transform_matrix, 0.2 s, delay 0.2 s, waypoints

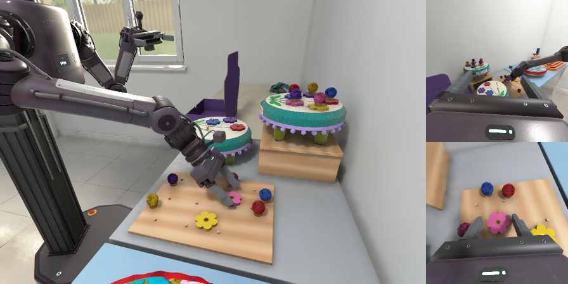R 653 -403 34, 60 -26 -76, -41 -91 -1, 67. L 446 91 402, 56 -83 -7, -83 -55 -12, 110. Base. Camera 564 -860 414, 8 89 -44, 99 -10 -2
right matrix: 0.688 -0.406 0.601 0.653 -0.311 -0.914 -0.261 -0.403 0.656 -0.007 -0.755 0.034; gripper: 0.067
left matrix: -0.057 -0.828 0.559 0.446 -0.126 -0.549 -0.826 0.091 0.990 -0.117 -0.073 0.402; gripper: 0.110
base: 0.000 0.000 0.000

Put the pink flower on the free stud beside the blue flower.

right matrix: 0.695 -0.397 0.599 0.653 -0.304 -0.918 -0.256 -0.403 0.652 -0.004 -0.759 0.026; gripper: 0.048
left matrix: -0.058 -0.827 0.559 0.446 -0.125 -0.549 -0.826 0.092 0.990 -0.118 -0.071 0.402
base: 0.001 0.001 0.001
